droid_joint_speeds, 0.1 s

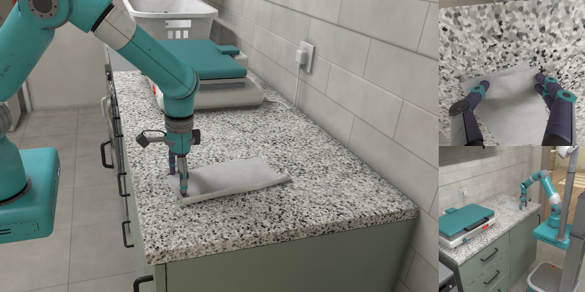R joints 12 30 100 -16 58 -116, 451 -87 279, 0 -1 -100, 3 100 -1, 71, tips 0 -43 122, 10 42 123, -10 42 123. Torso joints 535. Camera 308 -814 747, 27 85 -46, 96 -28 4

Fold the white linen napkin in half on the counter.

[0.02, -0.01, 0.02, 0.00, 0.02, -0.28, 0.34, 0.000, 0.000, 0.000, 0.000, 0.000, 0.000, 0.000, 0.000, 0.000, 0.000]
